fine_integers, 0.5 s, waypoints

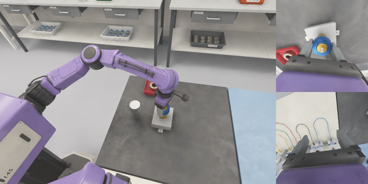R 586 -28 307, 0 0 -100, 0 100 0, 94. L 599 416 97, 0 0 -100, -28 -96 0, 58. Base. Camera 668 -23 756, -26 59 -76, 94 33 -7
58649,-2804,30702,2,31412,6,9400,59910,41631,9657,31060,-4430,31,5814,0,0,0

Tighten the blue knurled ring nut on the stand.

58649,-2752,30669,6,31409,14,9400,59933,41645,9782,31279,-2472,45,7214,0,0,9
